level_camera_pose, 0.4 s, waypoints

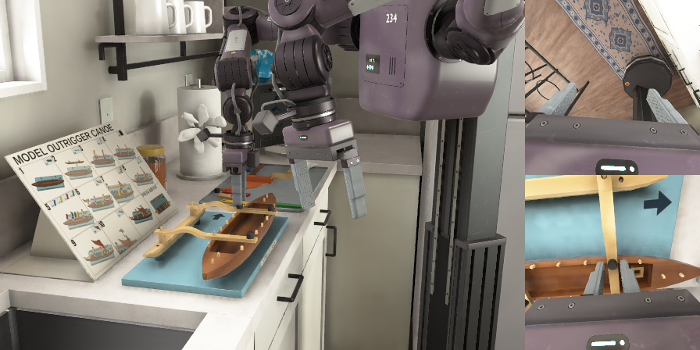R -55 389 1311, 0 100 0, 23 0 97, 24. L 100 254 822, 21 98 -5, -52 16 84, 110. Base. Camera 487, 0 25 97, 100 0 0
R486597578500600500523500597024 L525563455521598495448516584110 B500500500

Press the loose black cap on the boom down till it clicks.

R486596578500600500523500597000
